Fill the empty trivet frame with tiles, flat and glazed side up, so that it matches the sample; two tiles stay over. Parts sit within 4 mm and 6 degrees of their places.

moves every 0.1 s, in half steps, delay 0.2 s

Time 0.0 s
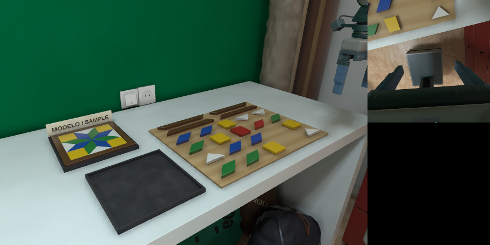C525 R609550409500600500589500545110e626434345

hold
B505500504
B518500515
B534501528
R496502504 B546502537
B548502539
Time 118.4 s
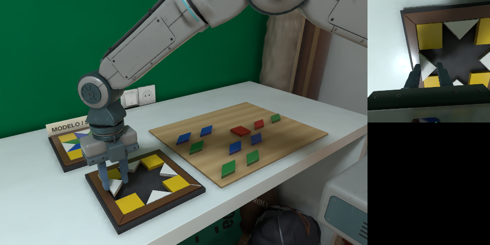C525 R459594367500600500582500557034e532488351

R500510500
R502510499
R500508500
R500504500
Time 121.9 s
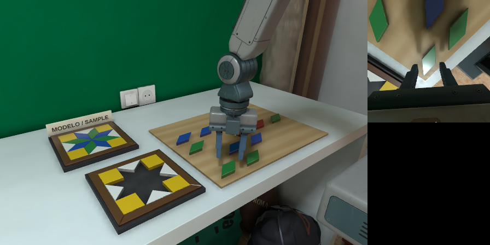C525 R529590390500600500599500485045e560454362

R500502500
R500510500
R502518499
R502524499500502500500
R500528500
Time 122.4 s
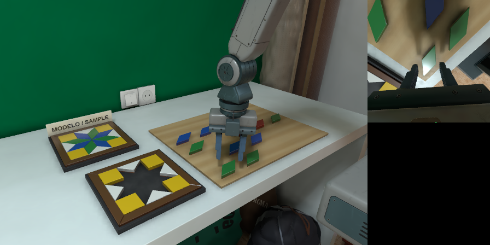C525 R529591390500600500599500485045e559454362

R500528500
R500522500500500500497
R502514499
R500508500500500500497
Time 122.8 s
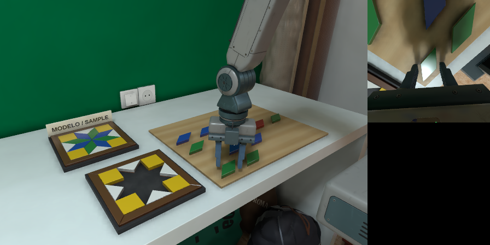C525 R529597390500600500599500484042e555458365

hold
R500500500501500502497
R500500500
R500500500500500500497
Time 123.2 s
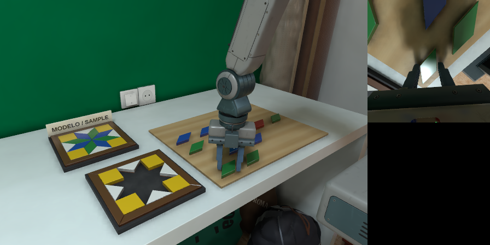C525 R529598390500600500599500484036e555459366

hold
R500500500500500500497
R500498500
R500488500
R494476499
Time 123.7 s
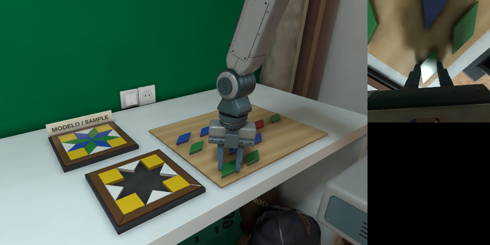C525 R529598390500600500599500484034e555459366

R469464499500494500500
R436462500500484500500
R408474500500466500500
R392488499500450500500
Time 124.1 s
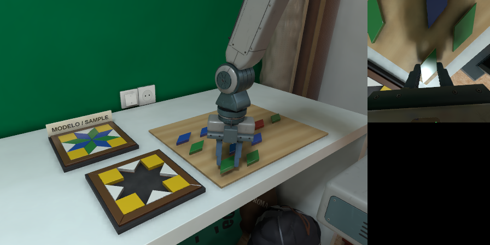C525 R524593389500600500599500487034e556457361

R385496500500440500500
R383500498500438500500
R389500499500440500500
R395502500500448500500
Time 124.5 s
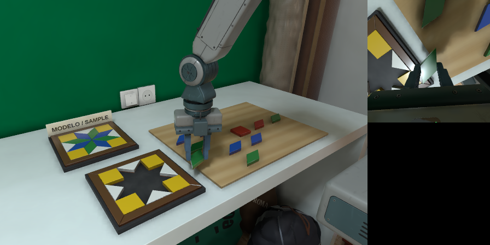C525 R501590389500600500597500524034e548465361

R408504500500462500500
R422506498501476502500
R438510499501488502500
R454512501
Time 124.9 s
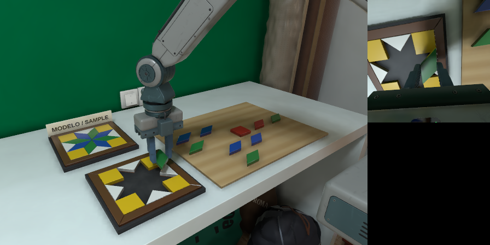C525 R480591389501600500583499555034e540476363

R473514501
R487510500
R494506499
hold
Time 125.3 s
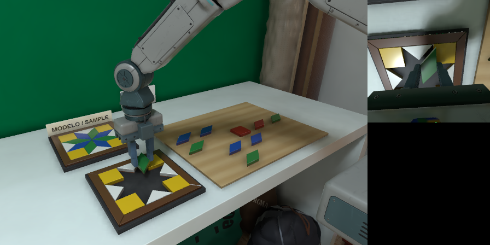C525 R472593389501600500581499558034e537481363

hold
hold
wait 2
R500504500
R500508500
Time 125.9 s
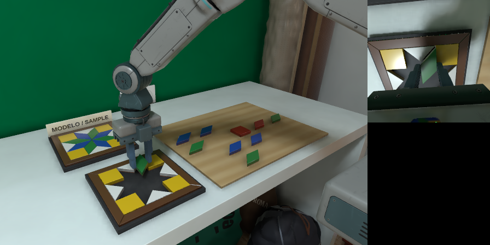C525 R471594389500600500581500558034e537482364

R500510500
R500508500
R500508500
R500508500
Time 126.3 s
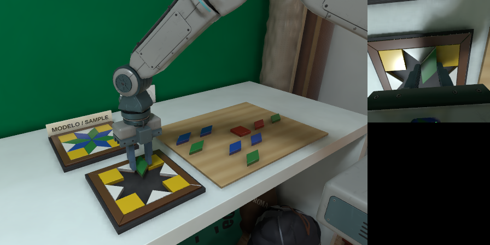C525 R471595389500600500581500558034e536483364

R501508502
hold
R500502500
hold
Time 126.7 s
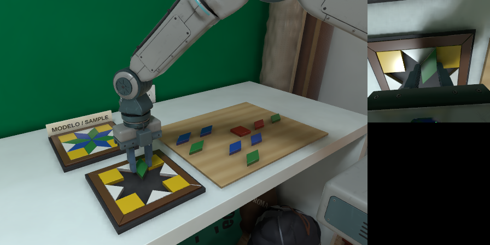C525 R471597389500600500581500558034e536485364

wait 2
R502500499498498501506
hold
R501500502500500500500
hold
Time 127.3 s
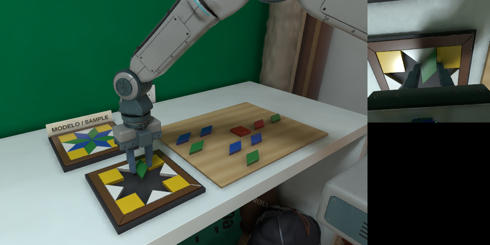C525 R471597388500600500581500559040e536484364

R500500500
hold
hold
R500488500e501494492
R504474502500502500500
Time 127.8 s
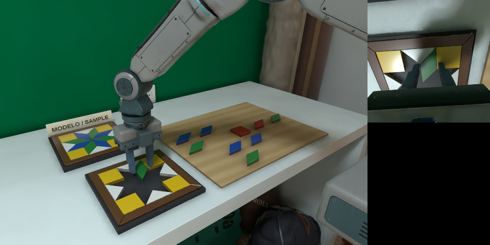C525 R471597389500600500581500558040e536485364

R517456512500508500500
R536446525500518500505
R559454545500536500500
R576472557500554500500
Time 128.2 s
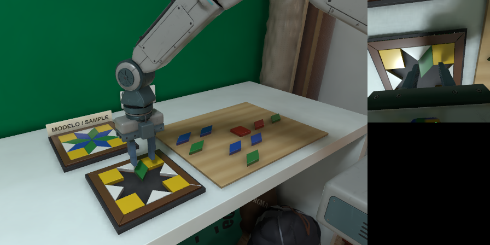C525 R474589391500600500585500553042e539478363

R580488562500562500500
R576496557500562500500
R571500553500556500500
R570502552500550500500
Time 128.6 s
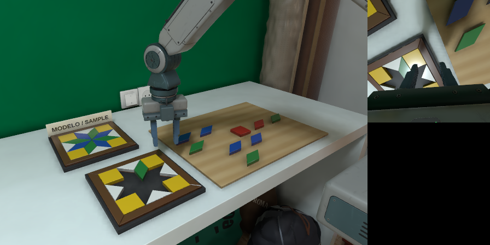C525 R491586403500600500599500513045e546469366

R564504548499538498500
R557506542499526498500
R545512533500514500500
R536514525
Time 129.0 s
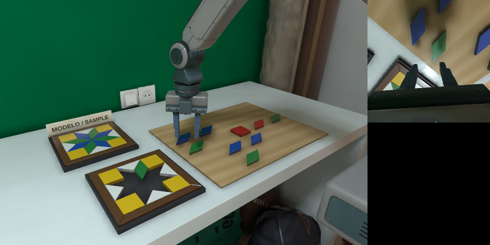C525 R504586414500600499599500484045e550466371

R522514515
R509512508
hold
R500502500
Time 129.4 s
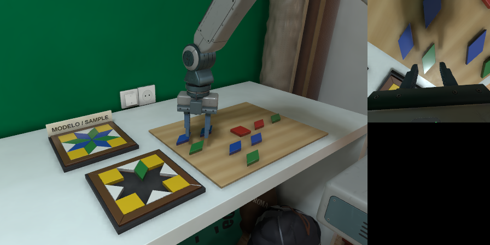C525 R509589418500600500598500482045e551467374

hold
hold
R500510500
R500518500
R500526500500498500500
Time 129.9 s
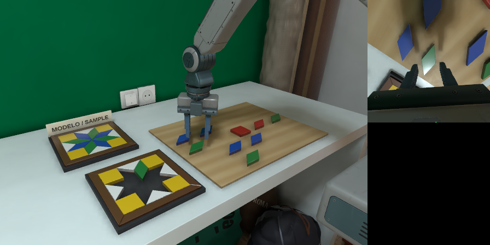C525 R509590418500600500598500482045e551467374

R500530500
R501528502
R501522502500500500497
R500514500
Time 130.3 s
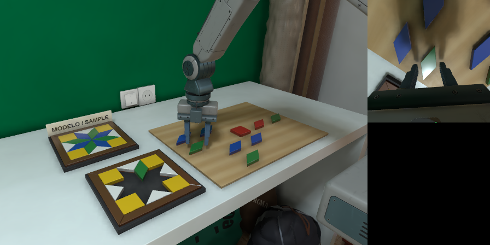C525 R509596418500600500598500483045e549470376

R499508498
R500504500500500500497
hold
R500500500500500500497
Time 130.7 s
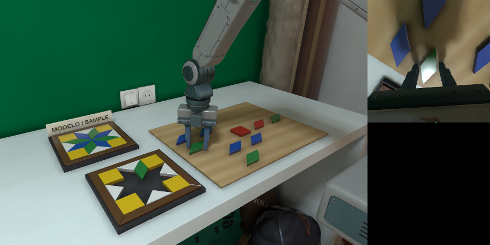C525 R509599418500600500598500483039e548472377

hold
R500498500500500500497
hold
R500500500500500500497
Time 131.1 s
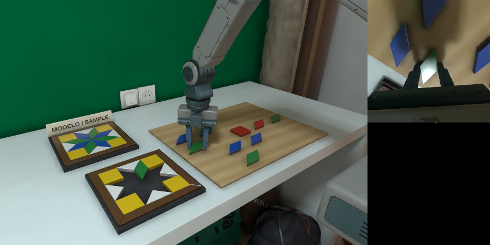C525 R509599418500600500598500483034e548472377

hold
R500492500
R499480498
R489468483500496500500
R472462456500488500500
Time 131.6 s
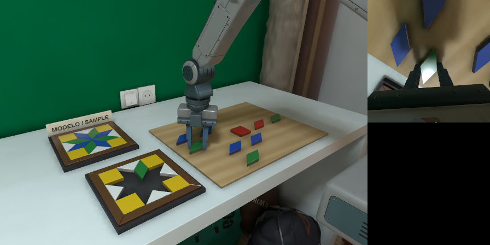C525 R509597418500600500598500483034e548471376

R454468429500474500500
R442482411500458500500
R434494402500446500500
R433498397500440500500
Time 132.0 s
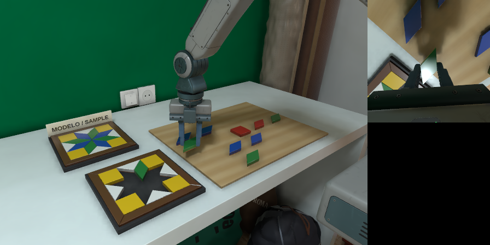C525 R500590404500600500600500501034e548467368

R436500400500440500500
R438500403500444500500
R442502411500454500500
R449504420500468500500
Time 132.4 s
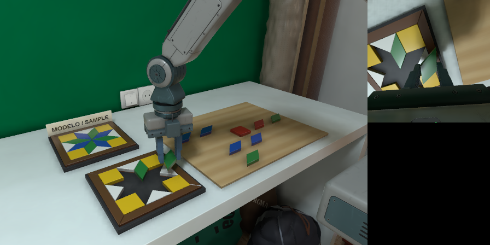C525 R486590383500600500590500543034e544469359

R459508438500484500500
R468510451498494501500
R478512466
R488512482500500500500
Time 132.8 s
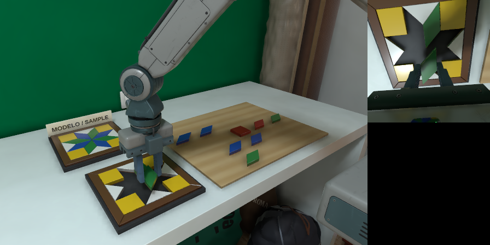C525 R478592369500600500582500557034e541473353

R495510494
R499504498
hold
hold
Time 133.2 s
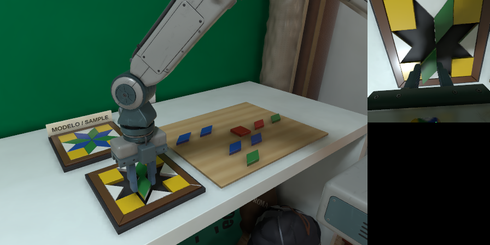C525 R476594366500600500582500557034e538476351

R501502502
R501506502
R503508500
R501510502
R501510502
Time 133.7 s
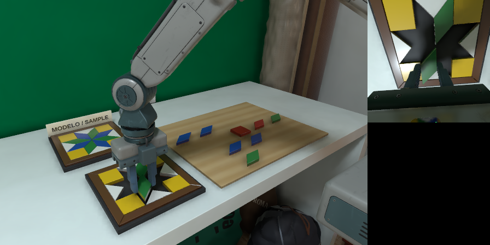C525 R476595366500600500582500557034e538476351

R500510500
R500508500
R500504500
R500502500
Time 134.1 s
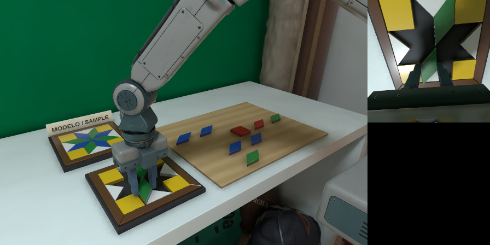C525 R476597366500600500582500557034e537477351

hold
hold
R500500500500500500506
hold
hold
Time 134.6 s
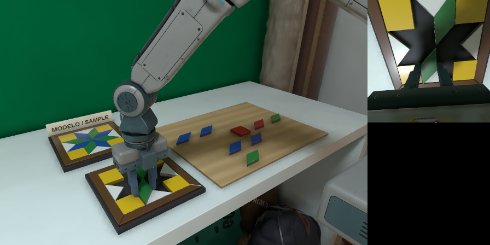C525 R476597366500600500582500557034e537478351

hold
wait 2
R500488500
R502474503
R509456521500504500500
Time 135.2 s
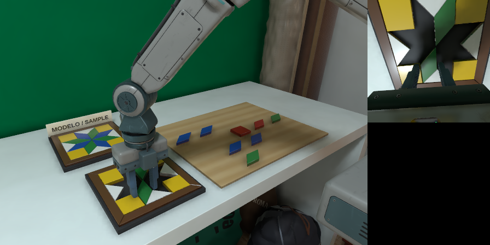C525 R476597366500600500582500557040e538477351

R517446543500512500500
R527454578500526500500
R538474605500540500505
R545490620500550500500
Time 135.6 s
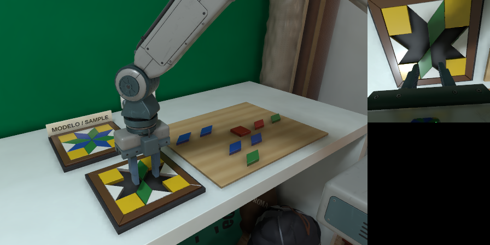C525 R478588372500600500585500552040e542471354

R545496623500556500500
R543498622500556500500e505508545
R542500617500554500500
R538500608500544500500
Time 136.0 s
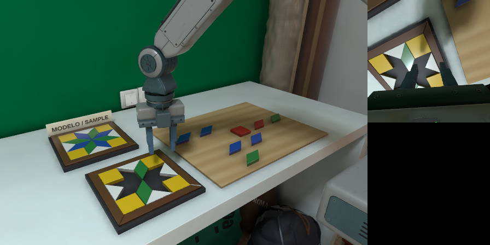C525 R487586398500600500599500516045e545470365

R537502598500534500500
R532506585500522500500
R525506570500512500500
R520510553
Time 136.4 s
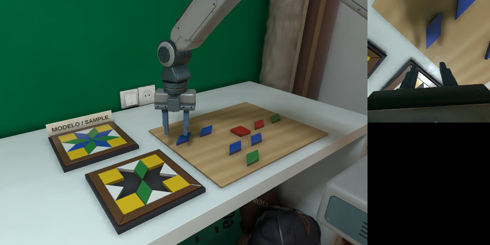C525 R495586420500600500599500486045e546473375

R515514542
R507514525
R504512512
hold
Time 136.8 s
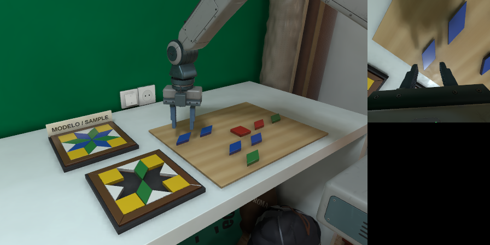C525 R499588431500600499599500483045e547477381

R500502500
R500500500
hold
R500500500
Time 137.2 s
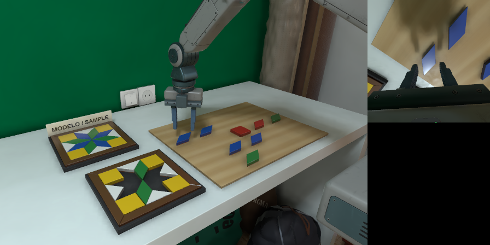C525 R499590432500600500599500483045e546477381

R500508500
R500518500
R500526500500502500500
R500530500
R500528500
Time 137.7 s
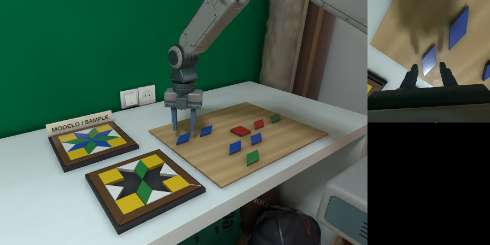C525 R499592432500600500599500483045e546479382

R500522500500500500497
R502514499
R501508502
R501504502500500500497
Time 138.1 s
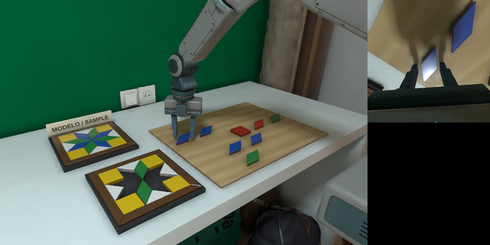C525 R499598432500600499598500482042e544482383

hold
R500500500500500500497
hold
R500500500501500502497
